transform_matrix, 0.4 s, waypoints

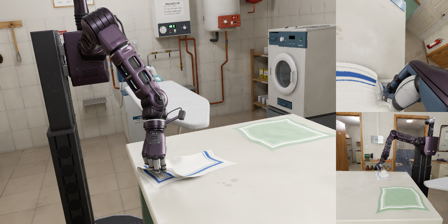R 195 -617 27, 5 14 -99, -34 -93 -15, 0, tips 13 27 103, 18 34 103, 4 35 104, -8 36 47, -18 35 43. Camera 39 -1390 425, 23 93 -27, 96 -26 -9
matrix: 0.937 -0.345 0.052 0.195 -0.349 -0.927 0.141 -0.617 0.000 -0.150 -0.989 0.027; gripper: 0.000; thumb: 0.013 0.027 0.103; index: 0.018 0.034 0.103; middle: 0.004 0.035 0.104; ring: -0.008 0.036 0.047; little: -0.018 0.035 0.043

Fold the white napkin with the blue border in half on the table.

matrix: 0.937 -0.345 0.052 0.195 -0.349 -0.927 0.141 -0.617 -0.001 -0.150 -0.989 0.027; gripper: 0.039; thumb: 0.012 0.011 0.104; index: 0.021 0.065 0.106; middle: 0.005 0.067 0.106; ring: -0.008 0.034 0.054; little: -0.017 0.033 0.049
